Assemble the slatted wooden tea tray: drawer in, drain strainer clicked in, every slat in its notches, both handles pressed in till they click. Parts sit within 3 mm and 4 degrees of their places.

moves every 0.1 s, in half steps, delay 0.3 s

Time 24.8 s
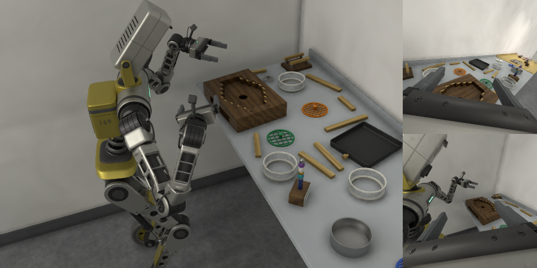C537 R482709566506512599597474498110e453770510 L505728687593514465464502407110e425784726

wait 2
L503500495498502502500
L506500487497504505500
L511500478495506505500
L514500470493508507500
L517500463492510511500
L520500455492510513500e539474505
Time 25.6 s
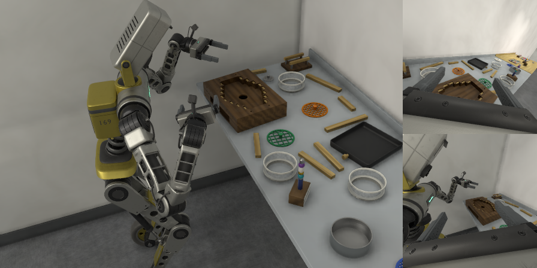C537 R482709566506512599597474498110e453770510 L506728684591515462462499408110e428783726

L521502449492512517500e543468506
L520502443493512519500e549464503
L521504438495512521500e553460501
L521508436497510525500e555454500
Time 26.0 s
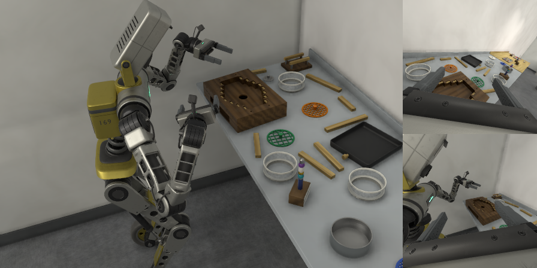C537 R482709566506512599597474498110e453770510 L510728675586521454455490411110e436778726

L519512437500508526500e555446500
L520516441504504528500e553440501
L519520447506500527500e549434501
L518522455508494527500e544430500
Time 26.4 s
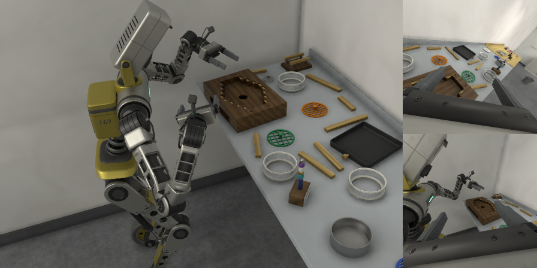C537 R482709566506512599597474497110e453770510 L515730662578535447452479415110e448768726

L520526467512490527500e540426498
L521526479516486526500e536420497
L523528493516480524500e528420498
L525524505517474520500e523420495
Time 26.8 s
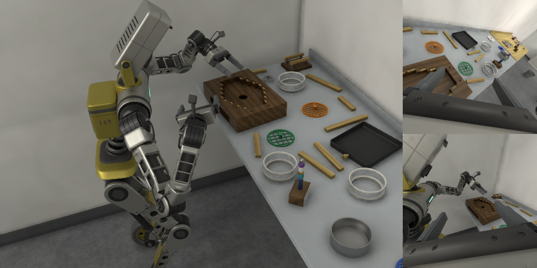C537 R482709566506512599597474498110e453770510 L519734652571553453460475412110e458754726

L525522519517470518500e514420500
L527516531516468514500e510420499
L526510543518466510500e504430497
L525502549515466508500e501430494
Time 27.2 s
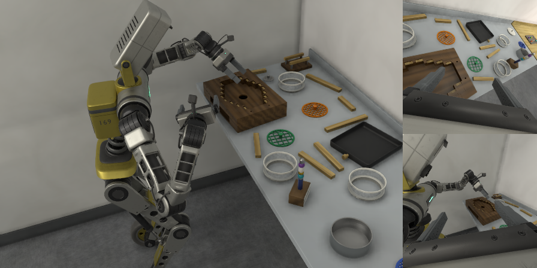C537 R482709565506512599597474497110e453770510 L524740652568568473480482404110e463736726

L521500551513464504500e497436494
L520494554512466502500e493444497
L515490550512470500500e493450495
L513488547510474499500e492458497
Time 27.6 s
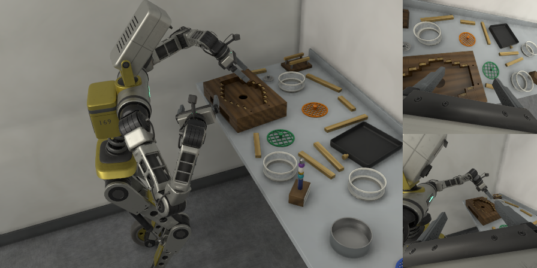C537 R482709565506512599597474498110e453770510 L530741664567574501510493401110e463722725

L510490541506478497500e492470499
L507490533504482497500e494478499
L505492523504488497500e495480497
L503496510502494500500
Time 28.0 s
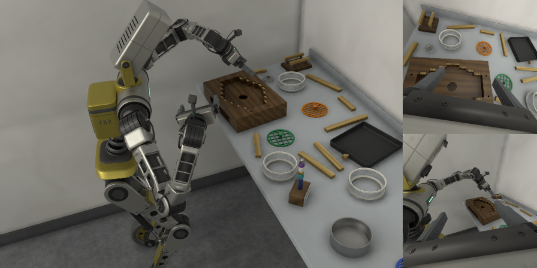C537 R482709565506512599597474498110e453770510 L533739672566573517526499403110e461713724

L500500502
hold
hold
hold
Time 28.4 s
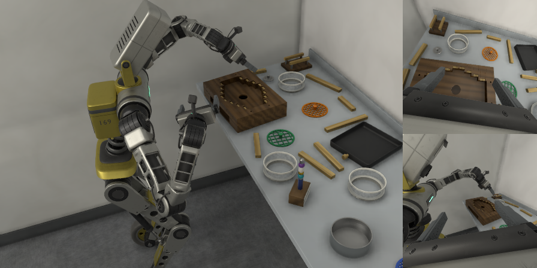C537 R482709565506512599597474498110e453770510 L533738676565573522532500405110e460710724

B500500497
B500500490
B500500480
B500500470
R500500498 B500500461
L502500498 B500500452
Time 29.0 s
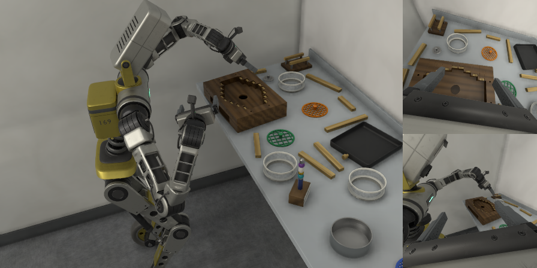C537 R481709564508512599596474496110e450770509 L534738673566573520530500405110e463710723

B500500444
B500500437
B500500432
R498500500 L500498498 B500500427
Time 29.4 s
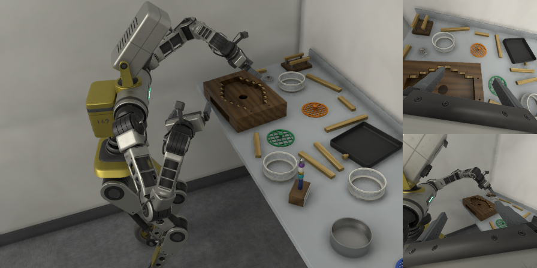C537 R473709555520512597595474484110e434770503 L540738656568573512518500402110e477710713

B500500422
B500500419
B500500418
R500500500 B500500418
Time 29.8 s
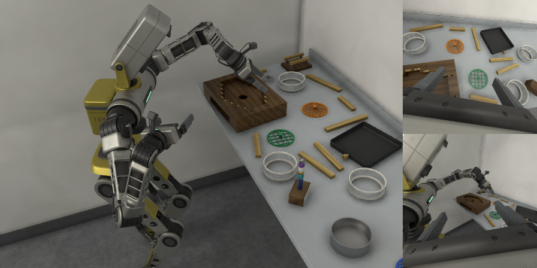C537 R458709541540512591590474464110e409770499 L545738627569573498497500400110e495710695

B500500418
B500500419
B500500422
B500500427
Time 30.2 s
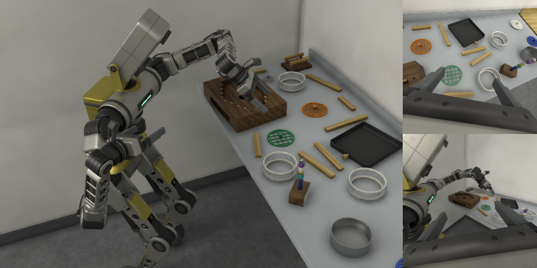C537 R437709530561512579578474444110e379770501 L542738592566573481473500404110e511710670

B500500432
B500500438
L500500502 B500500445
B500500453
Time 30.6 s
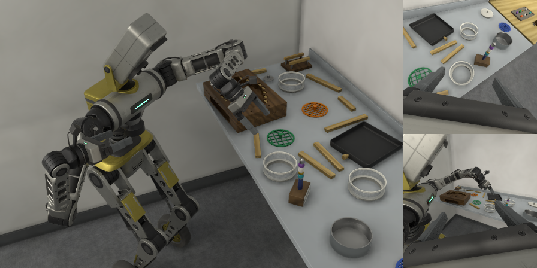C537 R416709524577512563564474427110e354770510 L532738561560573467452500412110e519710645

B500500462
R502500500 B500500471
L502500502 B500500480
B500500490
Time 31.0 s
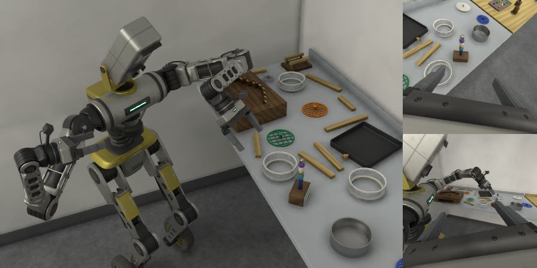C537 R400709524586512549550474418110e338770518 L521738540554573457438500422110e522710628

R502500500 B503500497
B512500500
L502502500 B525500500
B538500500
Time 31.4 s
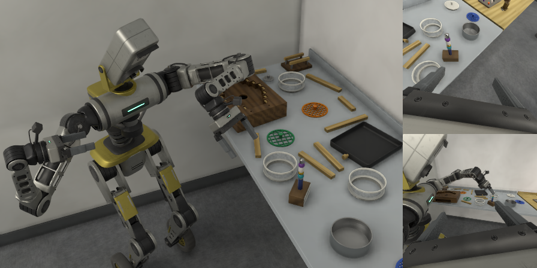C537 R397709524588512546547474416110e335770520 L518737536552573455435500424110e522710623

B548500500
B556500500
B561500500
B564500500
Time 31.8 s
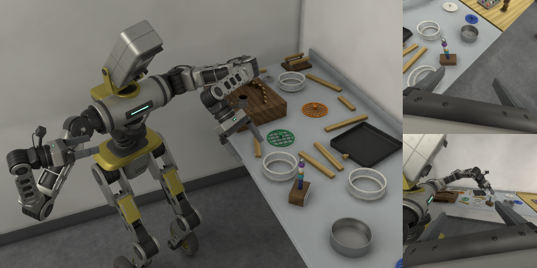C537 R406709512588512546547474416110e344770509 L527737525552572455435500424110e531710612

B565500500
B564500499
B560500499
L498500500 B553500500
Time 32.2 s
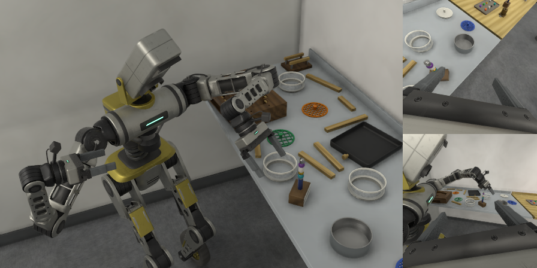C537 R423709491588512546547474416110e361770488 L544738504552573455435500424110e548710592

B544500500
B533500500
B521500500
B509500500
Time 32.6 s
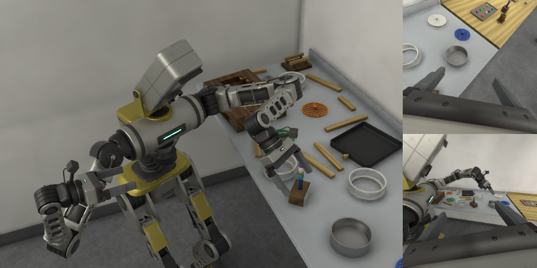C537 R437709475588512546547474416110e375770470 L558738487552573455435500424110e563710573

B502500504
B499500512
B500500522
L502500502 B500500531
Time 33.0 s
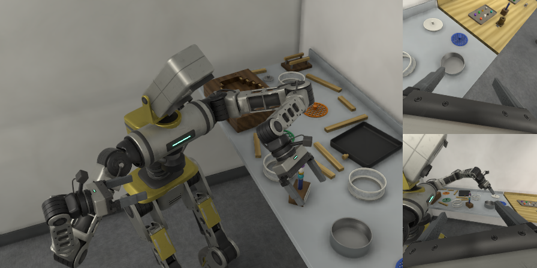C537 R442709469588512546548474416110e379770465 L562738481552573455435500424110e567710569

R502500502 L502500502 B500500540
B500500549
B501500556
B501500563
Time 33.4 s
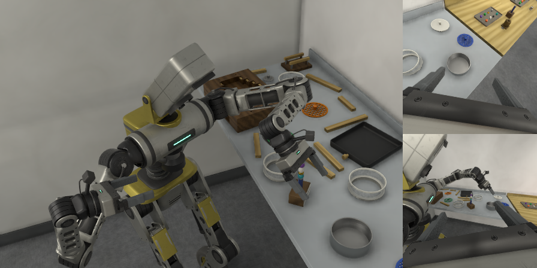C537 R448709469585512552553474419110e388770460 L568738490555573459441500420110e566711580

R502500500 L500500502 B500500569
B500500574
L500500502 B500500577
B500500580
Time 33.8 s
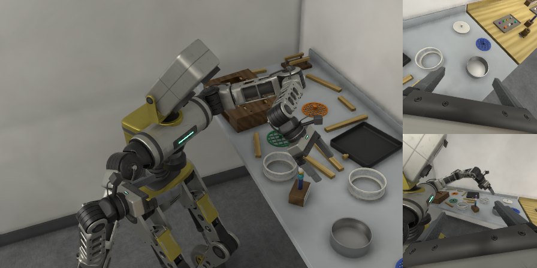C537 R465709470574512566566474430110e408770451 L579738512561573469455500411110e561711601

B500500582
B500500583
B500500583
B500500581
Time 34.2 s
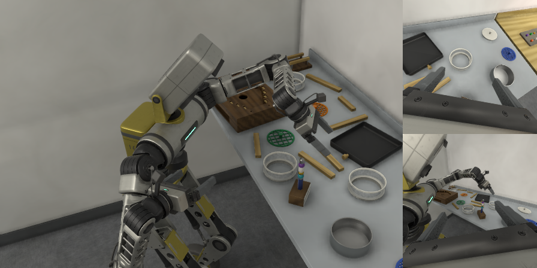C537 R489709479554512583582474450110e436770445 L588738549567573486480500402110e549711627

B500500578
B500500574
B500500570
B500500564
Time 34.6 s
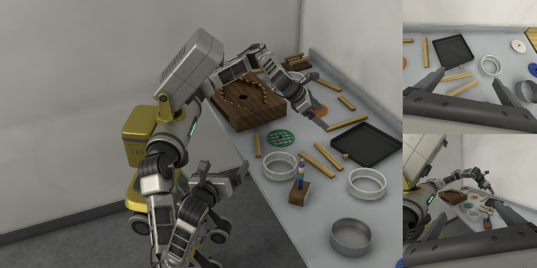C537 R507709490535512593591474468110e465770446 L589738579569573501501500400110e531711650

B500500557
R500500498 B500500549
B500500541
L502500498 B500500533
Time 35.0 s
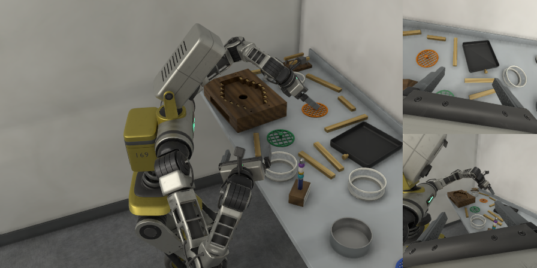C537 R520709503516512598596474487110e488770452 L583738607567573514521500402110e513711665

B500500523
R500500498 B500500514
L500500498
hold
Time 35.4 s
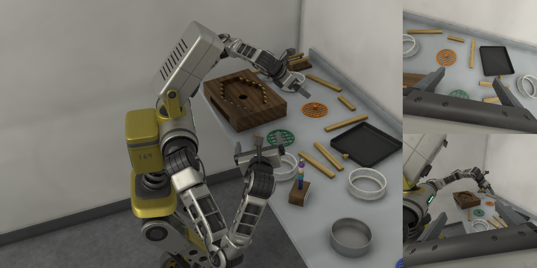C537 R527709512505512599597474499110e499770456 L577738623565573522533500405110e503711671

hold
hold
hold
L513508490500498500491
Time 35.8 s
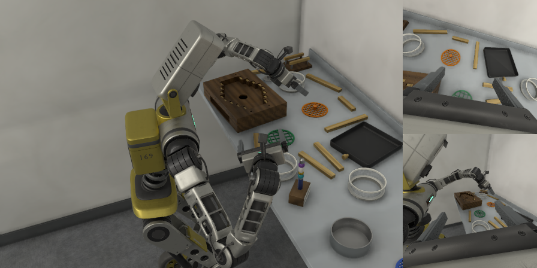C537 R528709513503512599597474500110e500770457 L576738624565573523534500406110e502711671

L527516478500494500471
L545528463500488500500
L558534451500486500476
L566542442500484500500
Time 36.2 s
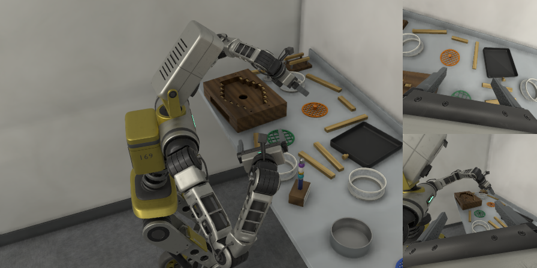C537 R528709513503512599597474500110e500770457 L579739622564573524536500407081e505711668

L572546439502482500475
L574552441502482498500
L571558445500484498492
L561574459500488498500
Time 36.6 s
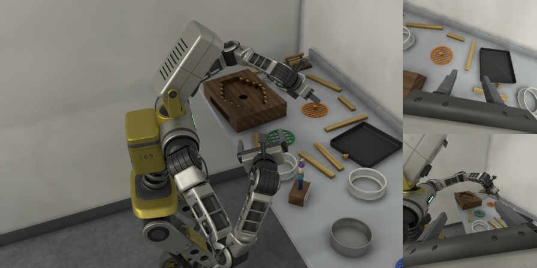C537 R528709513503512599597474500110e500770457 L593748611560573532547500412032e517714651

L549586473500492498500
L533592489500494500500
L520586499
L511568505
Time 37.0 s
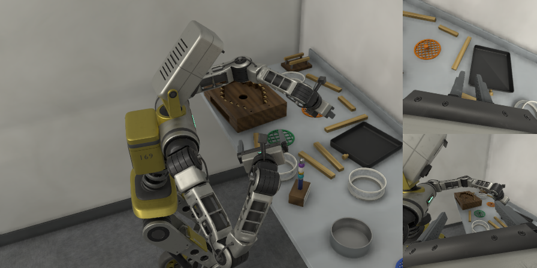C537 R528709513503512599597474500110e500770457 L607765602557572539556500417024e523723632

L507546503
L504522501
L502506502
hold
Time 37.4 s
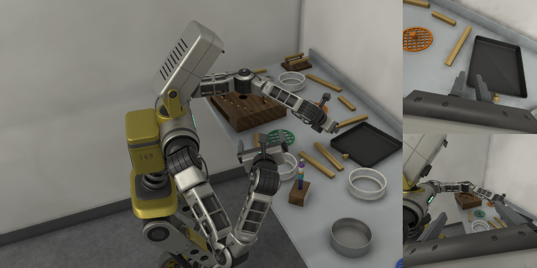C537 R528709513503512599597474500110e500770457 L609778602557573539556500417024e524730628

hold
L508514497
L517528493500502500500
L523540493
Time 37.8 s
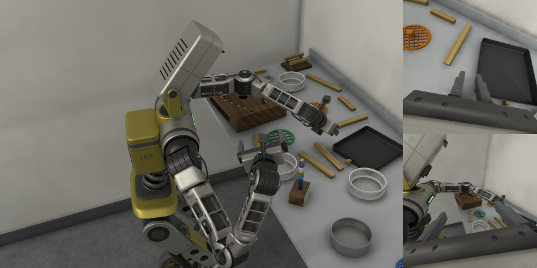C537 R528709513503512599597474500110e500770457 L609778602557572539556500417024e524731628

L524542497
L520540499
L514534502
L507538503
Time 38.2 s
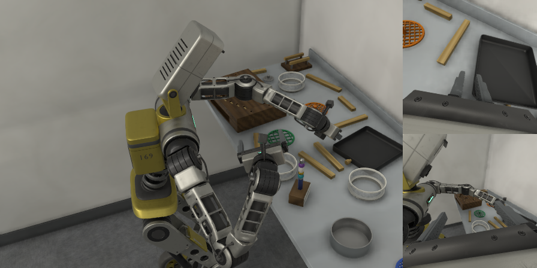C537 R528709513503512599597474500110e500770457 L614786601558572539556500417024e524736622

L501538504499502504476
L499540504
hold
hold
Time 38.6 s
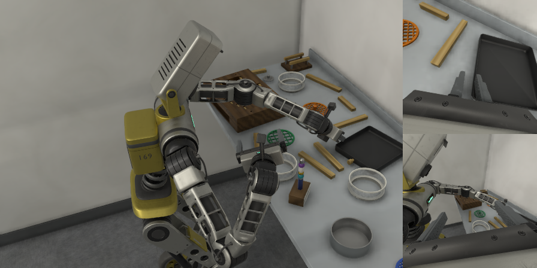C537 R527709513503512599596474500110e500770457 L616786601560570538555498417020e524737620

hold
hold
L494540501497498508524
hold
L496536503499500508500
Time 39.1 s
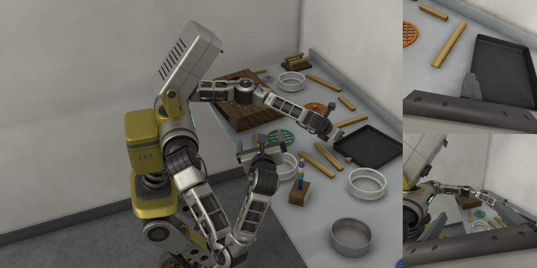C537 R527709513503512599596474500110e500770457 L616786602561570539555499416000e524737620

hold
L498486498
L500474498
L493460495
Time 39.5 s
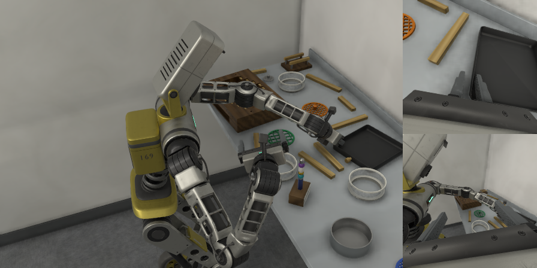C537 R528709513503512599597474500110e500770457 L615791602558572538555500417024e524739620

L478454487
L471458484
L471468484
L480480489
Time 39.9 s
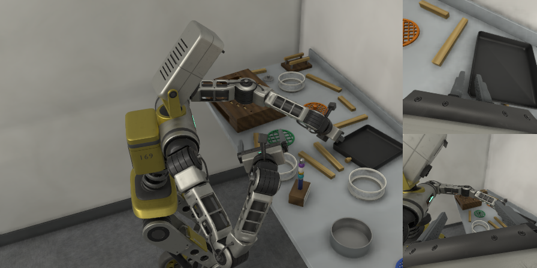C537 R528709513503512599597474500110e500770457 L613783600558572538555500417024e525734622

L491490495
L498498498
hold
hold
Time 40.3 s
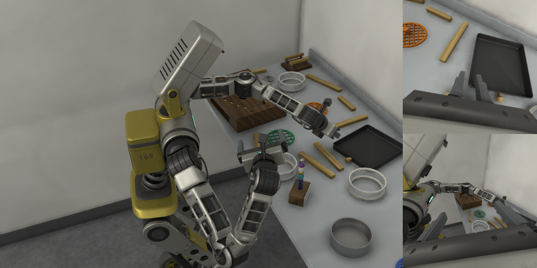C537 R528709513503512599597474500110e500770457 L609778598558572538555500417024e525731625

L511514505
L523528509
L530540512
L530544514
L524542511
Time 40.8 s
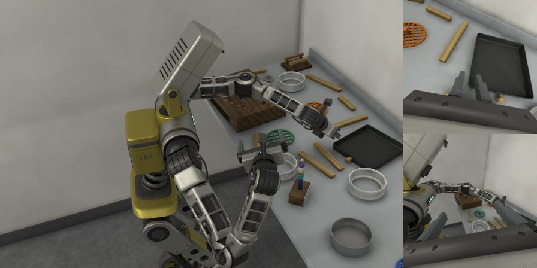C537 R528709513503512599597474500110e500770457 L612782599557572538555500417024e525733623

L515534508
L507518505
L502508502
L502502502500498500500
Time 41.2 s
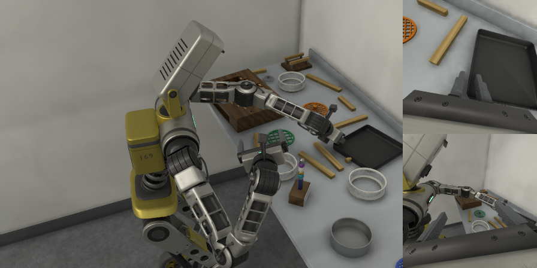C537 R528709513503512599597474500110e500770457 L616790601557572538555500417024e524738617

hold
L500500498
L498500500500500500476
hold
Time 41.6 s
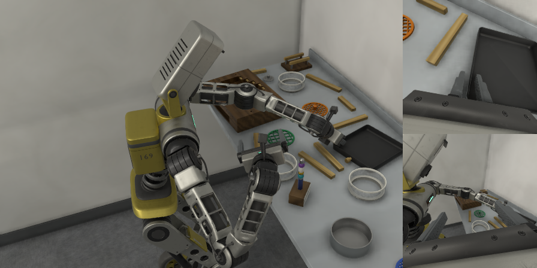C537 R528709513503512599597474500110e500770457 L617791601557572539556500417024e524739616

hold
hold
hold
hold
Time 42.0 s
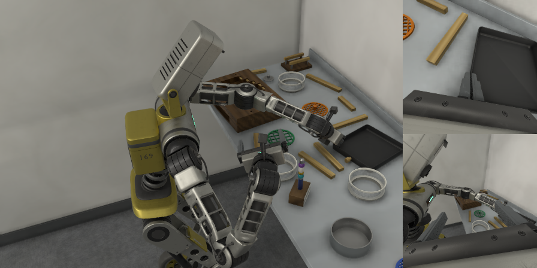C537 R528709513503512599597474500110e500770457 L617791601557572539556500417002e524739616

L500482500
L500464500
L502438498
L500420498
L500402500
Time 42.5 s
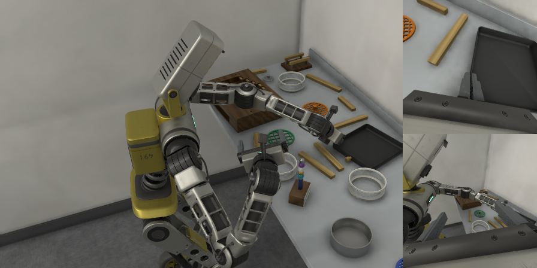C537 R528709513503512599597474500110e500770457 L617786601556573539556501417003e524737617

L496398503497502496500
L484402512499506496500
L467416527500512498500
L449444540500518498500
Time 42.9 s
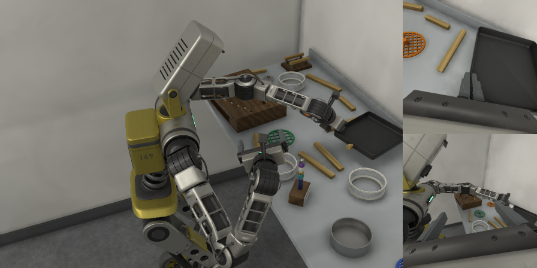C537 R528709513503512599597474500110e500770457 L616769601557573538555501417003e525727620

L434470550498520498500
L425488555498522498500
L421496558500526500500
L417500558500526500500e436498618
